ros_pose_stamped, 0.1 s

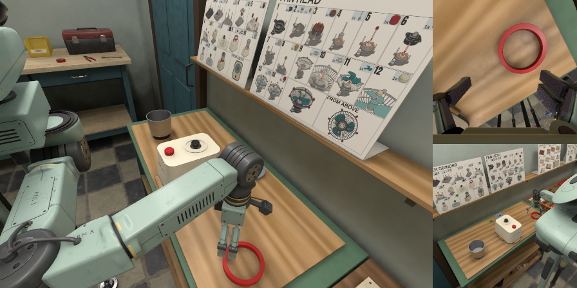R 572 -323 86, -1 2 -100, -65 -76 -1, 120. Base. Camera 365 -591 615, 40 71 -58, 88 -47 3
pose: {position: {x: 0.5717, y: -0.3229, z: 0.0859}, orientation: {x: -0.939, y: 0.344, z: 0.005, w: 0.007}}
gripper: {position: 0.1200}
base: {forward: 0.0000, left: 0.0000, turn_left: 0.000}

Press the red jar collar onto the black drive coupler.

pose: {position: {x: 0.5803, y: -0.3706, z: 0.0630}, orientation: {x: -0.940, y: 0.341, z: -0.001, w: -0.001}}
base: {forward: 0.0000, left: -0.0001, turn_left: 0.000}
